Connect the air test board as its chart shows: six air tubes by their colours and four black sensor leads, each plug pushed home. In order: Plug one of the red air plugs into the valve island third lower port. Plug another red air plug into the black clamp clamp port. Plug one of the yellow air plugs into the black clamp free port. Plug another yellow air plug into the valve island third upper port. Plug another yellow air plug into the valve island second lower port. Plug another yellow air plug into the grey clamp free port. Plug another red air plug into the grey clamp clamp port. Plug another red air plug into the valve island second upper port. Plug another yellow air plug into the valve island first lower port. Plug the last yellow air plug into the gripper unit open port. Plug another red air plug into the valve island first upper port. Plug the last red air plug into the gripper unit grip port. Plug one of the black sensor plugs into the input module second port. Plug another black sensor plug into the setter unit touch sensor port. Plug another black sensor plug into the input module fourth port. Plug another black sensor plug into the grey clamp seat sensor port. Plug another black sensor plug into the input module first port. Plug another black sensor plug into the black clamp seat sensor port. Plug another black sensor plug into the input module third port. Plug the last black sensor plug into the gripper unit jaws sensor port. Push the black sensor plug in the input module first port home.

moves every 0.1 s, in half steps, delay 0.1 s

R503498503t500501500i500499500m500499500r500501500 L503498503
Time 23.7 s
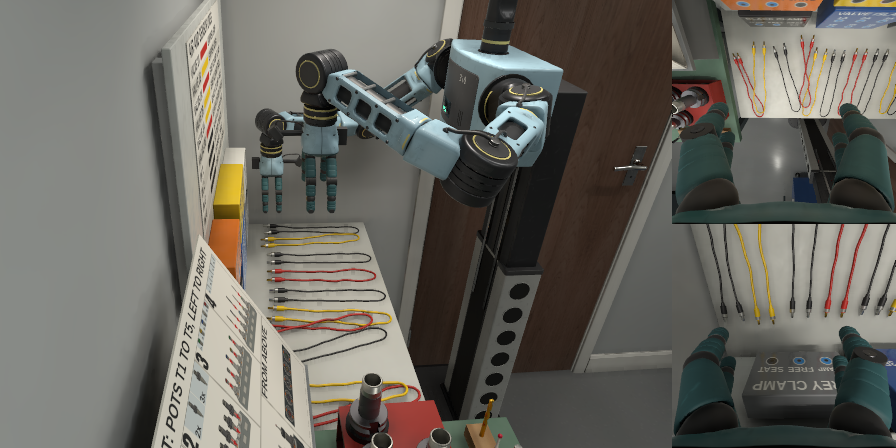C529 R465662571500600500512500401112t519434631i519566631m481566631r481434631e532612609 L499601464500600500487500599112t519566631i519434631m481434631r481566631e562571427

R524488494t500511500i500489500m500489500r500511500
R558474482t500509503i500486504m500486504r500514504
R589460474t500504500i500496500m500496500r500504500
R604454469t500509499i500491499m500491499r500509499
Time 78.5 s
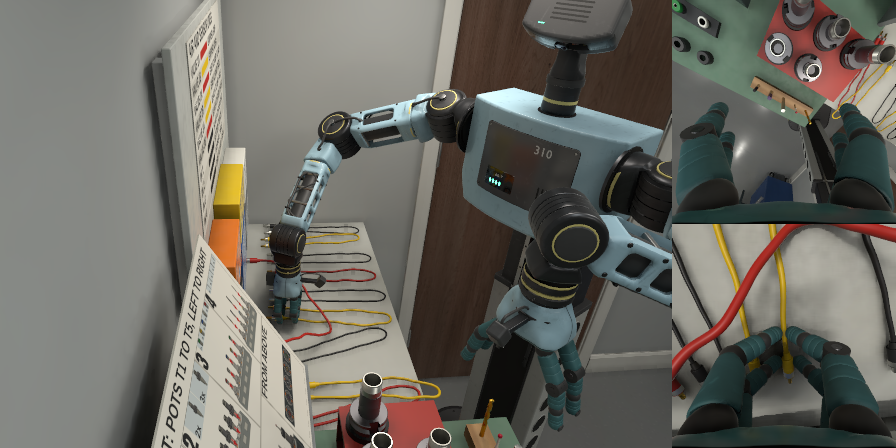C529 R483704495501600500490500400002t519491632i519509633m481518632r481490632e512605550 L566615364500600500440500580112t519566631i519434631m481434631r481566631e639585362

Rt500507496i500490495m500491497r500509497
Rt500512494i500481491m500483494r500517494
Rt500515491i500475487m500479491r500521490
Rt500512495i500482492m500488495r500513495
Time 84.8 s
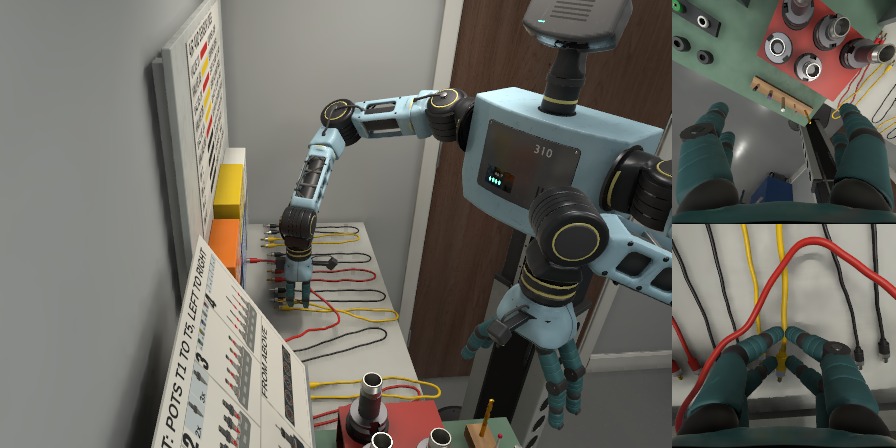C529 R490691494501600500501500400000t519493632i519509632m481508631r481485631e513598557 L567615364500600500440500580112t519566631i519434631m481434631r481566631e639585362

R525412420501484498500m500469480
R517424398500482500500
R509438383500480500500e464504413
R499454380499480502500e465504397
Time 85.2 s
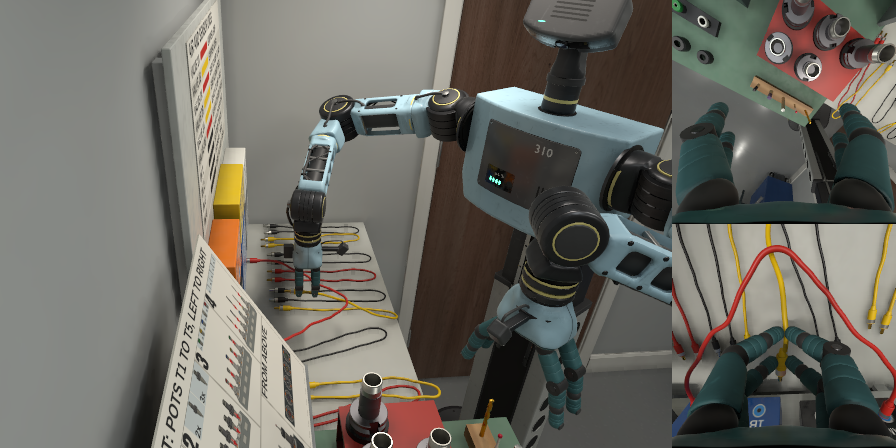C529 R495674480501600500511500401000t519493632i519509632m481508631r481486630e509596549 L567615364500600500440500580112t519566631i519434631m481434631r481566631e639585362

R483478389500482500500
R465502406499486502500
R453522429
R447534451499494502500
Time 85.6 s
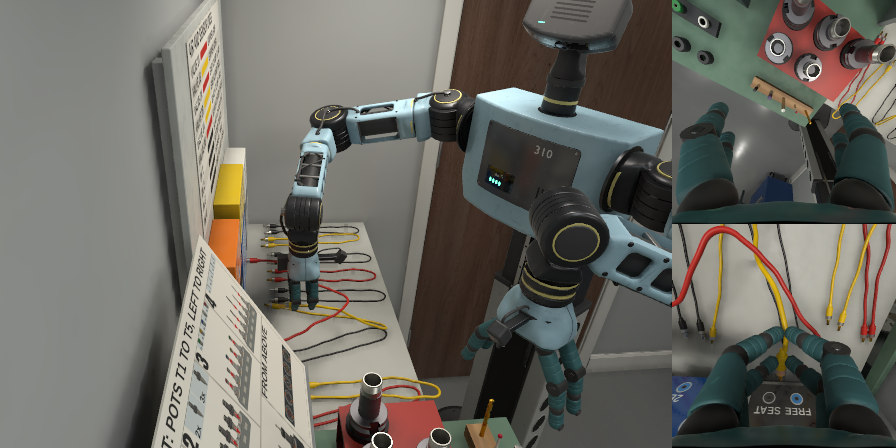C529 R491671461501600501521500402000t519493632i519509632m481508631r481486630e505598533 L567615363500600500440500580112t519566631i519434631m481434631r481566631e639585362

R447534469t500524486i500468479m500470481r500528484
R449528482t500520489i500473484m500476486r500523489
R454518489t500516492i500479489m500481491r500517493
R460512494t500512495i500485493m500488495r500511496
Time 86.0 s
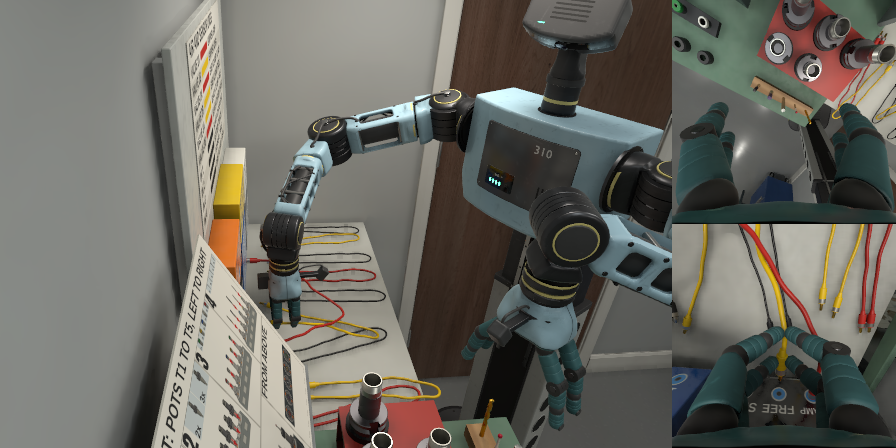C529 R483676456501600501523500403000t519493632i519509632m481508631r481486630e505600526 L567615364500600500440500580112t519566631i519434631m481434631r481566631e639585362

R473506498t500513494i500484492m500486493r500512495
Rt500514493i500482491m500484492r500514494
Rt500515493i500481491m500483492r500515494
Ri500479490m500482491r500517493
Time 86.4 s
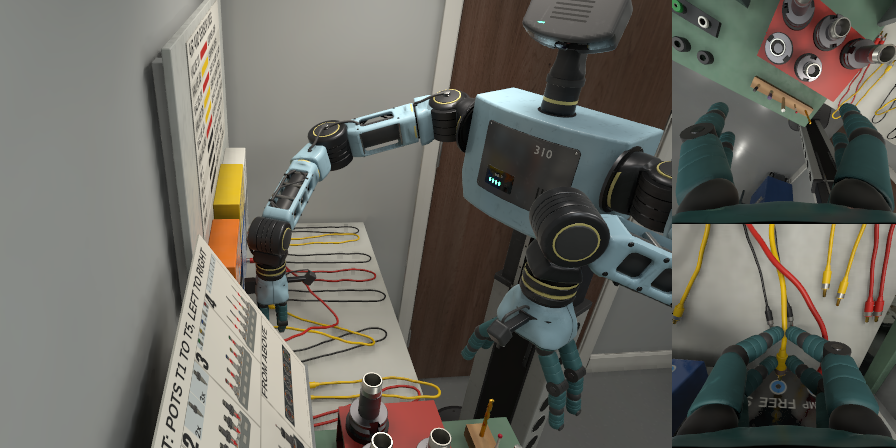C529 R478678455501600500523500403001t519492633i519509632m481509631r481485631e506601523 L567615364500600500440500580112t519566631i519434631m481434631r481566631e639585362

Rt500516492i500478489m500481490r500518492
Rt500517491i500477487m500480489r500519491
R502496501499500502500t500518491i500476487m500479489r500520491
R496494502t500519490i500475486m500478488r500521490
R493492502499498502500i500474485m500477487r500522489
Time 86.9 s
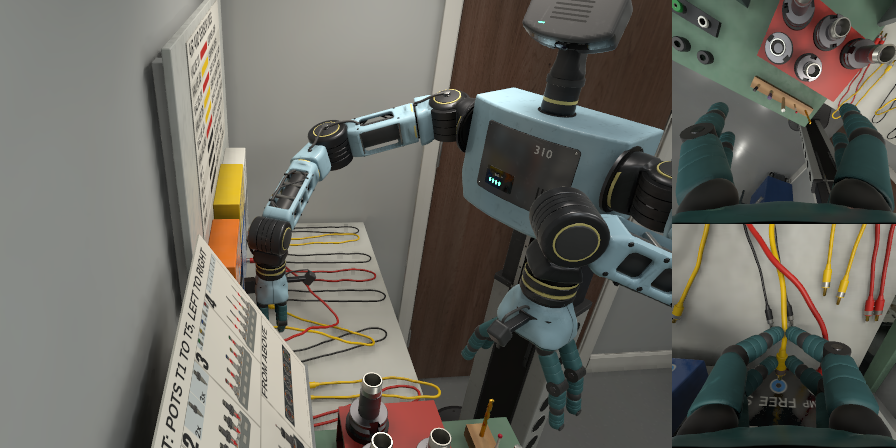C529 R477678455500600500523500403000t519493632i519509632m481508631r481486631e506601523 L567615364500600500440500580112t519566631i519434631m481434631r481566631e639585362

R490492502i500475486m500478488r500521490
R492496501t500514493i500481491m500484492r500514494
R490500499t500510496i500488495m500491496r500508497
R490502499r500507497
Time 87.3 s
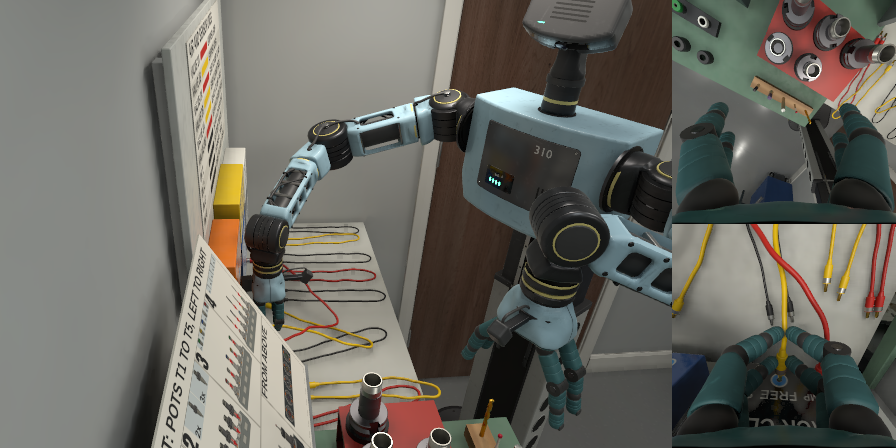C529 R475677454500600500524500403001t519493632i519510632m481509631r481485631e506601523 L567615364500600500440500580112t519566631i519434631m481434631r481566631e639585362

R492502501i500487494m500490496r500509497
Rt500511495i500485493m500489495r500510496
R499500502500500503500t500512495i500484493m500487495r500512496
Rt500513494i500483492m500486494r500513495
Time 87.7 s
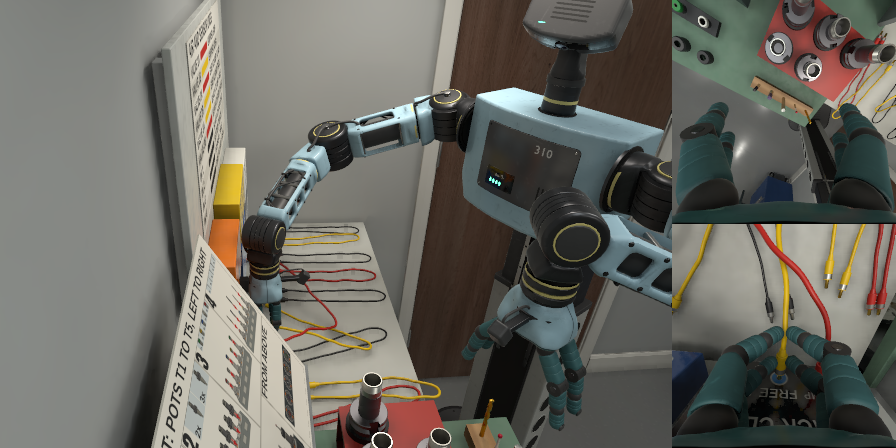C529 R474677454499600500524500403001t519493633i519510633m481509631r481485631e506601522 L567615364500600500440500580112t519566631i519434631m481434631r481566631e639585362

Ri500482491m500485493r500514495
Rt500514493i500480490m500484492r500515494
Rt500515492i500479489m500482491r500516493
R499498502t500516492i500478488m500481490r500517492
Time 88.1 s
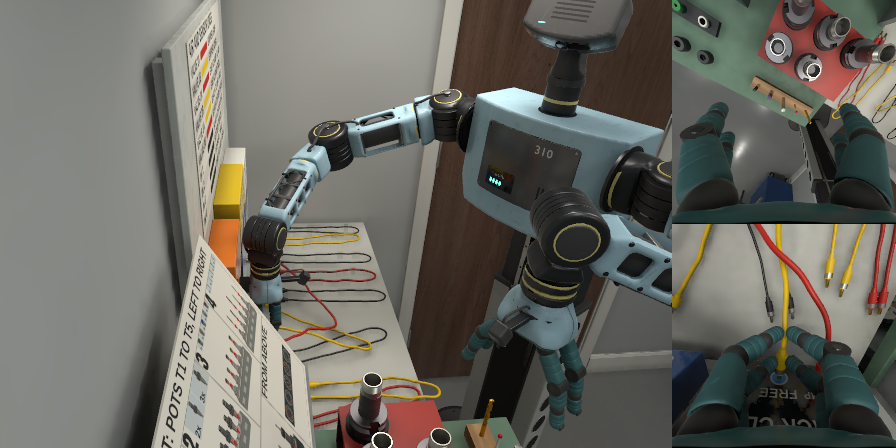C529 R474677454498600500524500403001t519493632i519510633m481509631r481485631e506601522 L567615364500600500440500580112t519566631i519434631m481434631r481566631e639585362

R496498502t500514493i500480490m500484492r500515494
R493498502t500510496i500487494m500490496r500508497
R489500501i500488495m500491496
R484500500
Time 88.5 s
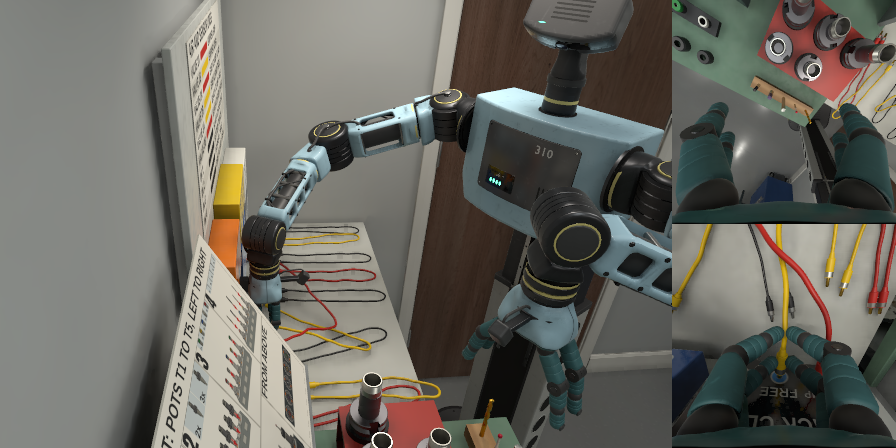C529 R474677454499600500524500403001t519493632i519510632m481509631r481485631e506601522 L567615364500600500440500580112t519566631i519434631m481434631r481566631e639585362

R484500500
R483498501i500486494m500489495r500509497
R482498500t500511495i500484493m500488495r500511496
R480500501t500512494i500483492m500487494r500512496
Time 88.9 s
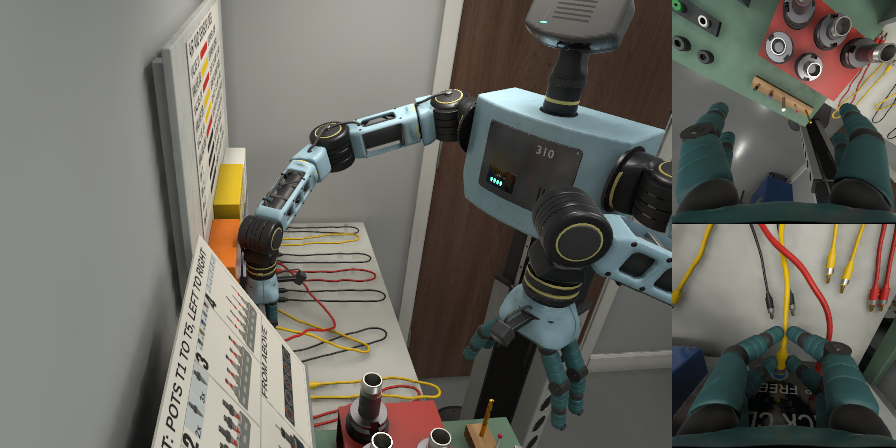C529 R472677454499600500524500403001t519493633i519510633m481509631r481485631e506601520 L567615364500600500440500580112t519566631i519434631m481434631r481566631e639585362

R480500501500500500500t500509496i500487495m500491496r500508498
R483502501
hold
hold
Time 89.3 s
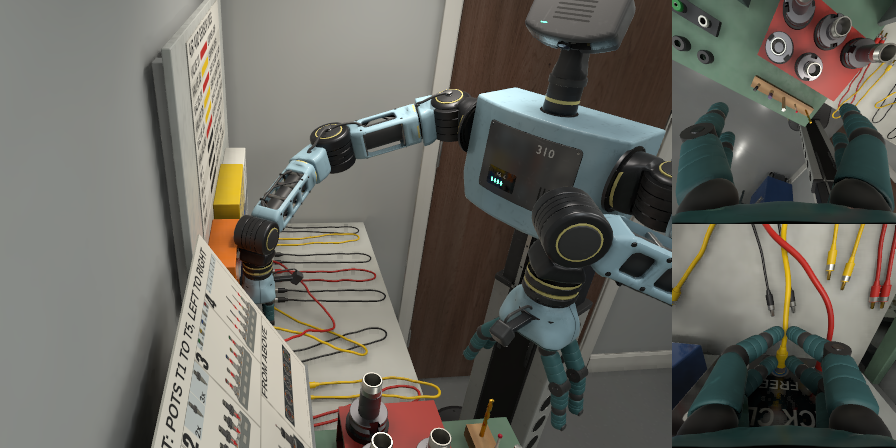C529 R471677454499600500524500403001t519493633i519510633m481508631r481485631e506601519 L567615364500600500440500580112t519566631i519434631m481434631r481566631e639585362

Rr500508497
hold
hold
R496500502i500488495
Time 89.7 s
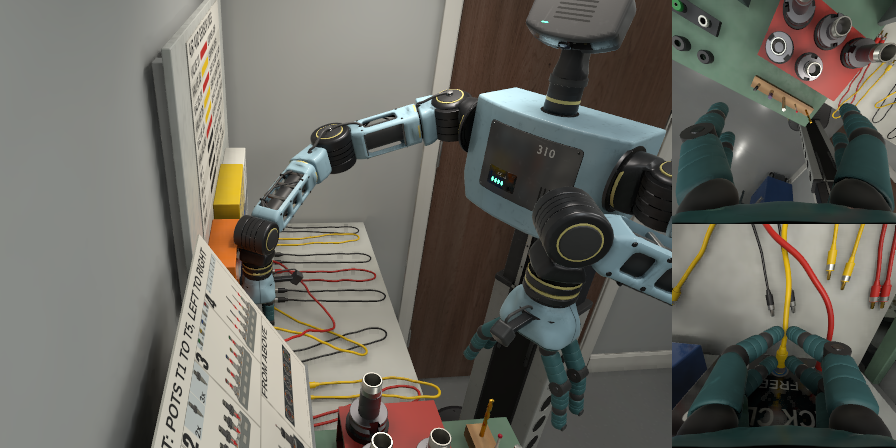C529 R471677454499600500524500403001t519493633i519510633m481508631r481485631e506601518 L567615364500600500440500580112t519566631i519434631m481434631r481566631e639585362

R502498501500500500500t500503497i500494496m500497498r500504498
Rt500493499i500504498m500506500r500498500
R502496501t500487498i500510498m500512500r500495500
R510486504t500486500i500512500m500513501r500495501
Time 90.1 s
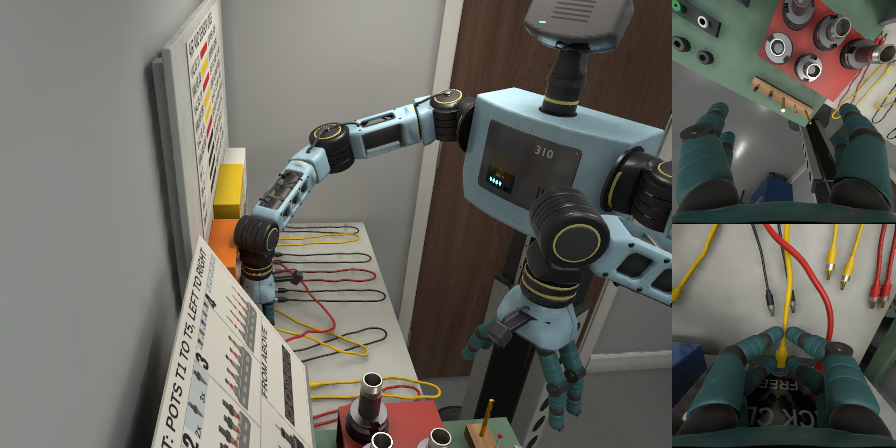C529 R471677454499600500524500403003t519491631i519510631m481510631r481484631e506601519 L567616363500600500440500580112t519566631i519434631m481434631r481566631e639585362

R526470507500502500500t500491500m500509501r500495501
R555458522500506500500t500497500i500504500m500504500r500498500e492478546
R584452544498514499500r500499500e494474577
R598456573500524497500e501474602
